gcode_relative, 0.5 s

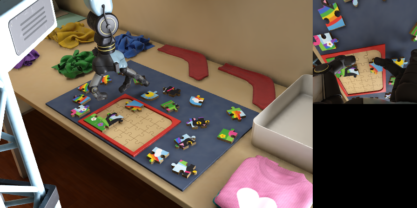R 627 -42 814, 1 -1 -100, 71 -71 2, 47, tips 0 -37 158, 30 124 157, 0 34 160, -30 124 157. Camera -423 -435 1520, 81 18 -56, 19 -98 -4

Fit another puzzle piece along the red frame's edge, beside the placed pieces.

G91 G1 X119.3 Y-41.5 Z-2.0 A-0.2 B0.0 C-14.4 S48.1
